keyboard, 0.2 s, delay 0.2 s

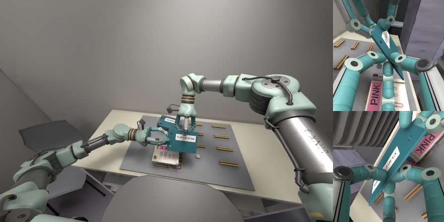R 84 433 315, -8 80 -59, 12 60 79, 0, tips 0 -10 132, 6 5 131, -5 5 132. L 3 455 307, 99 1 -15, -11 -63 -77, 7, tips 0 11 147, 11 -6 147, -8 -6 147. Base. Camera 628, 0 67 75, 100 0 0

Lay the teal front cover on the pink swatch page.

R> z10 thumb 0 -4 4 index 4 3 6 middle -5 3 7 L> d1 z31 thumb 0 -13 -12 index -13 9 -16 middle 14 9 -18
